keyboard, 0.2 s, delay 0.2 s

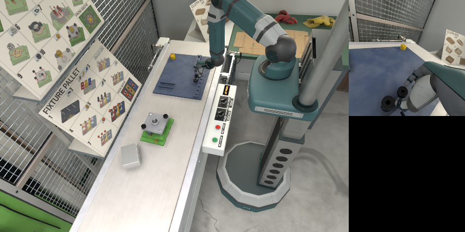R 20 1050 1119, -37 92 -9, -23 0 97, 22, tips 16 21 125, 15 73 126, 6 43 74. Base. Camera 1077, -10 79 60, 99 12 0

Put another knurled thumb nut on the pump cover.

> x14 thumb 0 4 0 index 0 -5 0
